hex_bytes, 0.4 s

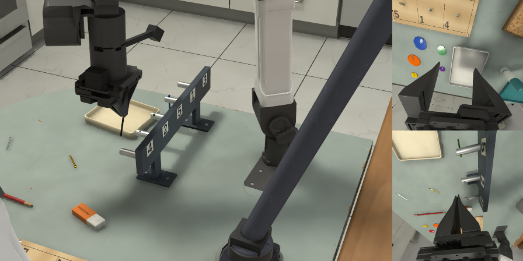R -130 607 924, -4 100 -7, 92 1 -39, 2. L -416 617 555, 6 100 7, -41 9 -91, 75. Camera 727, -1 58 82, 100 1 0

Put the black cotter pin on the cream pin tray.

A6D6738D880E4EC800FFF8007FF800800800800000
